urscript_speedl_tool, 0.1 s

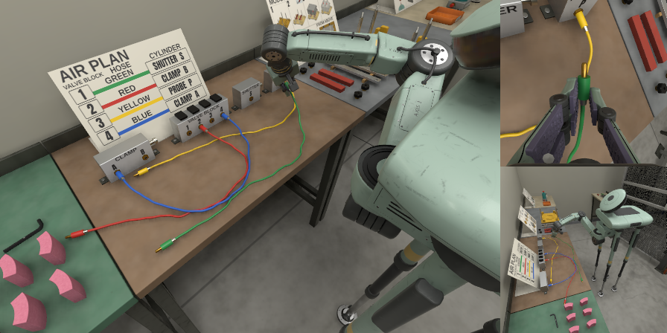R 121 496 817, 26 82 51, 88 -42 23, 13. Base. Camera 608, -2 74 67, 100 2 0

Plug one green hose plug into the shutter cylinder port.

speedl(in_tool([0.057, -0.087, -0.022, 0.20, -0.37, -0.61]), a=5)
rq_move(254)
set_base([0.000, 0.000, 0.00])
